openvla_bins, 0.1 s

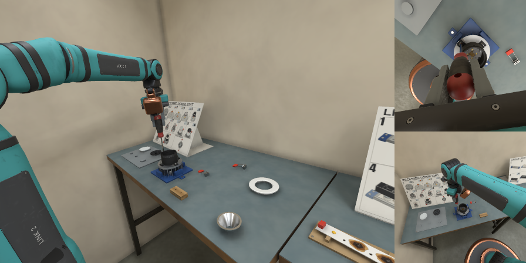R -171 -37 828, 10 95 29, 99 -13 8, 31. Camera 399, -11 -95 -28

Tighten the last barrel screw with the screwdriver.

128 128 128 128 128 128 50
